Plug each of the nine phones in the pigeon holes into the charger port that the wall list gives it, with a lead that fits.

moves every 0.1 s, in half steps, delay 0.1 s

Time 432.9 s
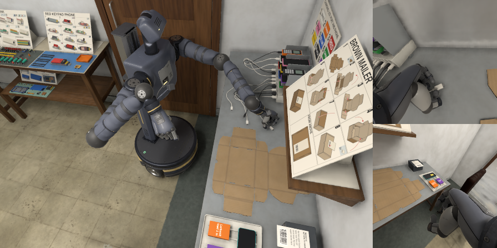C551 R476691393532594510530500405013t517528606i517567608m506543574r490540566l478539560e390693395 L601755447516595472413500451010t517470606i518436608m506457574r490460566l478461559e536697521

hold
hold
Li500499500
L500508502500500500500t499496501i500504501
L500510502501500496500
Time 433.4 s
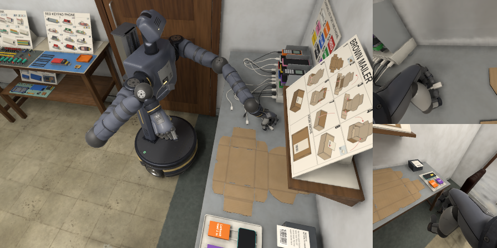C551 R476691393532594510530500405013t517528606i517567608m506543574r490540566l478539560e389693395 L601757447517595472413500450009t518470606i518436607m506457574r490460566l478461559e535699519

L500510500504500493500i500505500
L500510500505500495500t500497501i501505500
Li501506500
Lt500502501i500501500
Lt500496497i501506495m500500499r500500499l501500499
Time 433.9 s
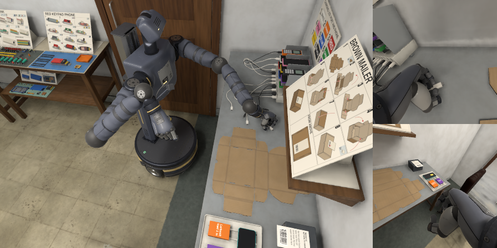C551 R476691393532594510530500405013t517528606i517567608m506543574r490540566l478539560e389693395 L600757447520594474414505450002t518466606i519442609m506457574r490460566l478461559e535699519

Lt501487493i503512491m500500497r500500497l501500497
L502510501500500498500t502482491i504516489
L502512501490500494500m500500497r500500497e519512528
L505512503481502488500t501482490i504519488m500500497r500500497l500500498e535512545
L505512503474502486500m500500497l500500498e537508553
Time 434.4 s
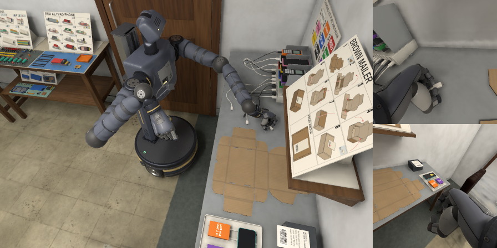C551 R476691393532594510530500405013t517528606i517567608m506543574r490540566l478539560e389693395 L601757447523592469414505450002t519466605i518442608m507456570r490460562l479461556e536700521

L504514501474502486500m500500497r500500497l500499498e529508545
L502514500479502489500m500500497r500500497l501499498e520512532
L502512500486502493500e511506522
L502500500496500501500m500500497r500499498l500499498e504500507
L502484500506500509500e499494494
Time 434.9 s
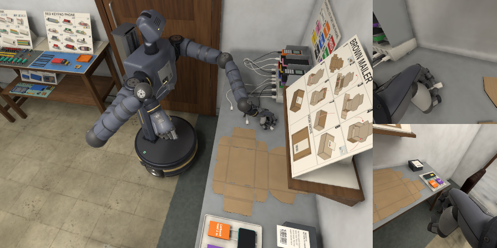C551 R476691393532594510530500405013t517528606i517567608m506543574r490540566l478539560e389693395 L601757446532582453414505450001t519465606i519442608m507456566r490460559l479460553e543701531

L501470498511500512500t502481489i504520487m500499498r499499498l500499498e494486491
L500460500511500512500t501485492i503516490m500499498l500499498
L498464500511500510500t500489495i502512493m500499498r500499498
L500470500508500508500t500491496i502510494m500499498
L500484500m500499499r500498499
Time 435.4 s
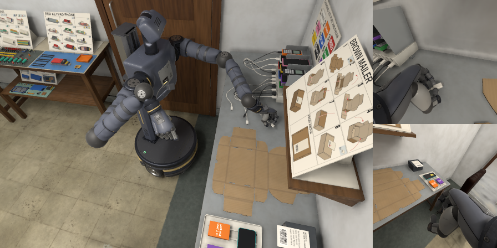C551 R476691393532594510530500405013t517528606i517567608m506543574r490540566l478539560e390693395 L601750446523589461414501450002t518466606i518443609m507455562r490458556l478458550e542697529

Lt501491495
hold
hold
L502474518502494500500
L503446540502488501500
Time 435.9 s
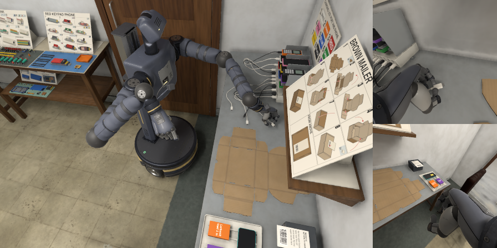C551 R476691393532594510530500405013t517528606i517567608m506543574r490540566l478539560e390693395 L601748447522590462414500449002t518466606i519443609m507454562r490457555l478458550e541696528

L507432564502484501500t501490495i501511493m500500501
L507436581504478501500
L509440590504474499500t502488494i503513492l500500501
L509444592504474501500t502486492i503514490
L510446596504474501500t502484491i504516489
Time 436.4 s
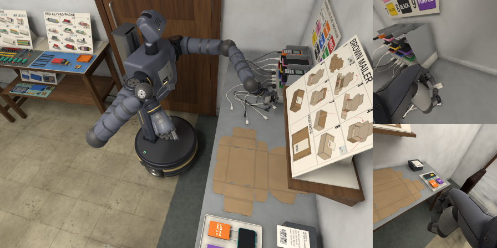C551 R476691393532594511530500405013t517528606i517567608m506543574r490540566l478539560e390693395 L603731467529591470425502434002t518466606i518443609m507454563r490457555l478458551e547686540

L510446596504472501500t502482490i504518488
L510446596505472503500t502480488i504519486
L510446594505474503500
L510446594504474501500
L510446594504472501500
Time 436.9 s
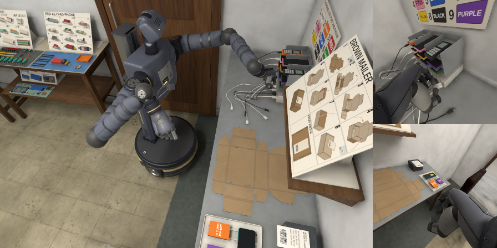C551 R476691393532594511530500405013t517528606i517567608m506543574r490540566l478539560e390693395 L606717493534592481443504418002t518466606i518443609m507454563r490457555l478458551e550677556

L508450597505472503500e490450545
L508454597505472503500e482434545
L509462601505472503500e480436544
L511482600503472503500e483458543
L511526588503474503500
